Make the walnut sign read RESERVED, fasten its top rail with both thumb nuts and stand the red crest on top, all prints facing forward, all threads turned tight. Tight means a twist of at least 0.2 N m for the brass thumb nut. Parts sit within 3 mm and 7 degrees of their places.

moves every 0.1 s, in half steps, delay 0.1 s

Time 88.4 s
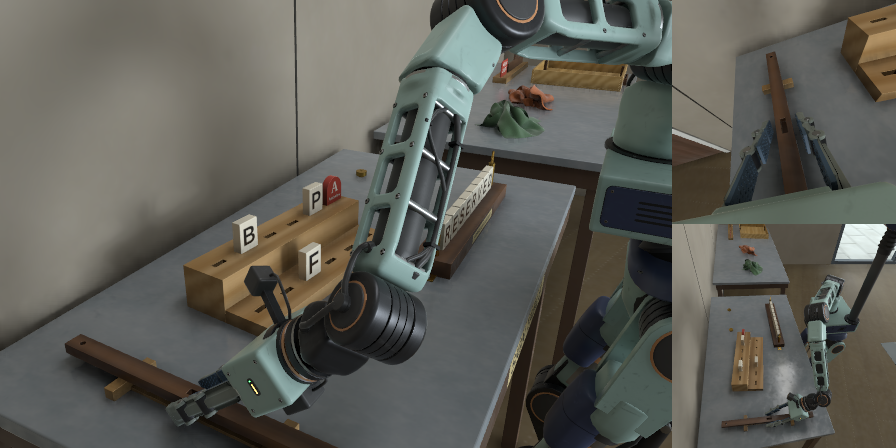C525 R465617383433565537549501587042e541514417

R500500500500500500460
R500500500500500500460
hold
hold
hold
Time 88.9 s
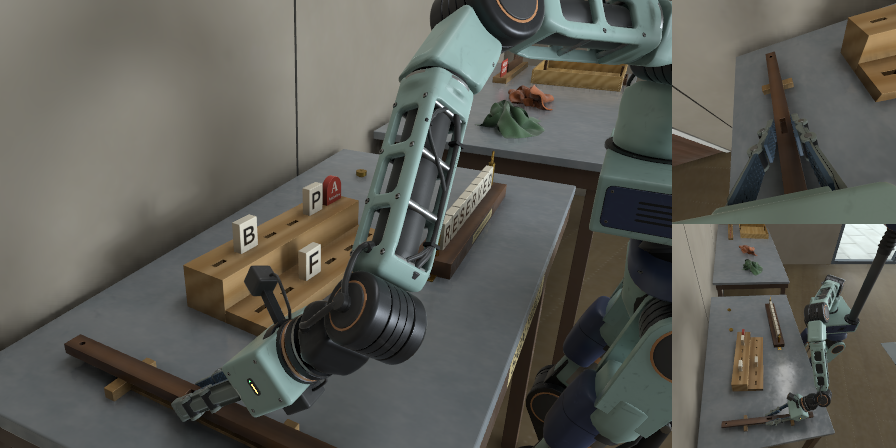C525 R465617383433565537549501587026e541514417

R500496500
R500480500
R499460501
R499438501e501458516
R500422503500504500500e502452517
R505410509500510500500e507448513
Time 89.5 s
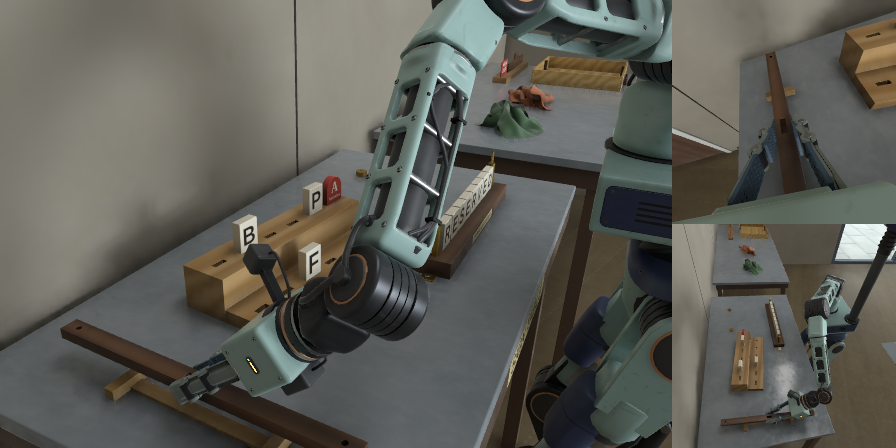C525 R465609383433565537549501587025e541508419

R511404517500516500500e511444515
R524416541500524500500
R536436562500528500500
R545466578503528500500
R552484588503530500500
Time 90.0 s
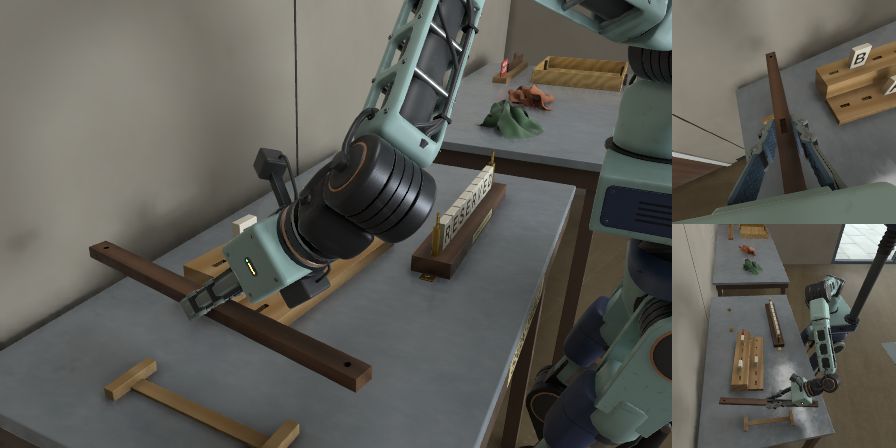C525 R470586391440565547562501578025e544493425

R554498591500530500500e499472537
R554502591500530500500e497476541
R554502591501530499500e500478538
R556502593501530499500
R556502593501530499500
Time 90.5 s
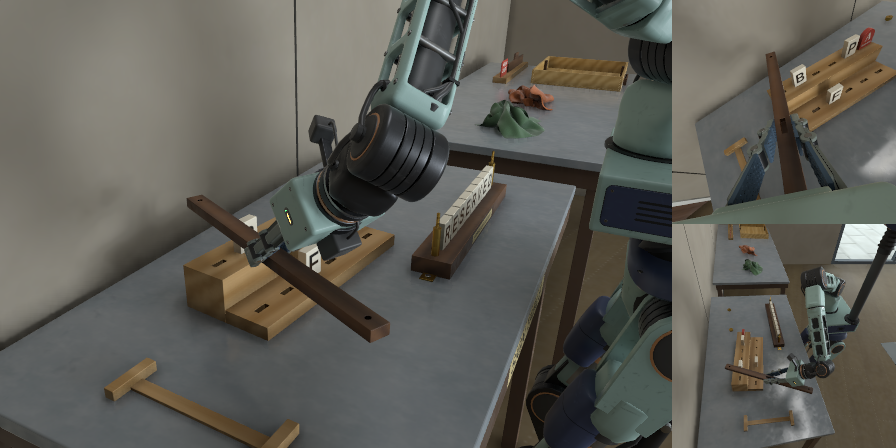C525 R484584415455565561581501559025e545484435

R554502591501530499500
R556504593500530500500
R556502590500530500500e504480545
R556502590500530497500
R555502588500530497500
